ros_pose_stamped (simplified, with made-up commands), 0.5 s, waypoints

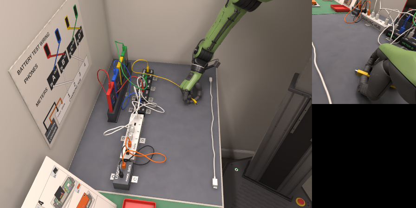R 82 -457 -6, 19 37 -91, 90 -44 0, 0, tips 19 35 104, 19 55 106, 7 44 64, -10 42 57. Base. Camera 838 -174 824, -58 -37 -73, -54 84 0
pose: {position: {x: 0.0822, y: -0.4572, z: -0.0059}, orientation: {x: -0.829, y: -0.517, z: -0.183, w: 0.112}}
gripper: {position: 0.0000}
thumb: {thumb_x: 0.0190, thumb_y: 0.0348, thumb_z: 0.1044}
index: {index_x: 0.0191, index_y: 0.0554, index_z: 0.1056}
middle: {middle_x: 0.0068, middle_y: 0.0437, middle_z: 0.0642}
ring: {ring_x: -0.0102, ring_y: 0.0421, ring_z: 0.0568}
base: {forward: 0.0000, left: 0.0000, turn_left: 0.000}

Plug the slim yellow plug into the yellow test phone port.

pose: {position: {x: 0.0827, y: -0.4569, z: 0.0046}, orientation: {x: -0.819, y: -0.532, z: -0.180, w: 0.121}}
gripper: {position: 0.0071}
thumb: {thumb_x: 0.0180, thumb_y: 0.0308, thumb_z: 0.1057}
index: {index_x: 0.0176, index_y: 0.0614, index_z: 0.1068}
middle: {middle_x: 0.0067, middle_y: 0.0437, middle_z: 0.0641}
ring: {ring_x: -0.0102, ring_y: 0.0419, ring_z: 0.0580}
